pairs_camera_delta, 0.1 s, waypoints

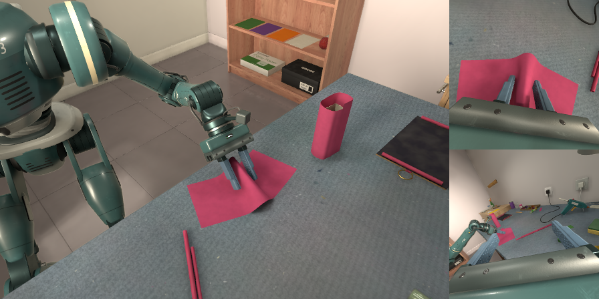R -377 97 430, 100 2 3, 0 73 -68, 110. L 45 70 737, 42 91 7, -81 41 -42, 38. Camera 567, -3 -75 -66

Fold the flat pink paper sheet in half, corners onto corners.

R: position x=+0 y=+0 z=+0 | L: position x=+0 y=-3 z=-2 rotation rx=-0.2 ry=+0.1 rz=-0.3 grip=-10
